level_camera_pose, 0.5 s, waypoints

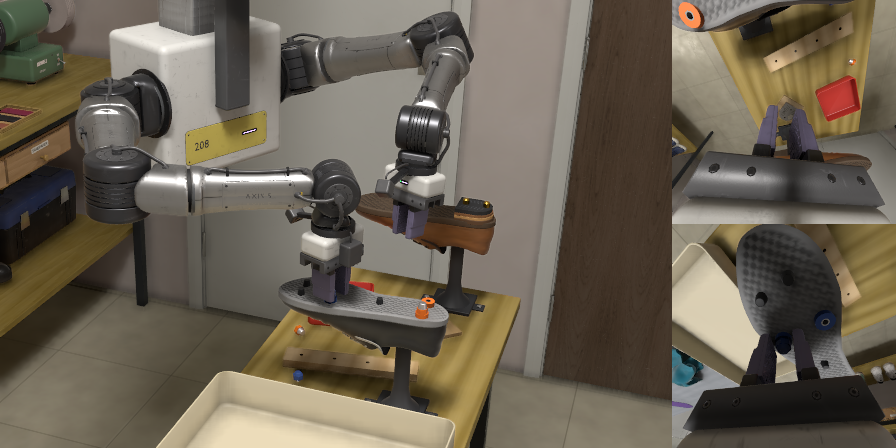R 18 782 1465, 0 100 0, 65 0 76, 24. L 148 733 1599, -6 100 -7, -72 0 70, 18. Base. Camera 1004, 1 42 91, 100 -3 0
R504695616500600500565500576024 L537683650494600493428500570018 B500500500

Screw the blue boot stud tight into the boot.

R504696616500600500556500583000
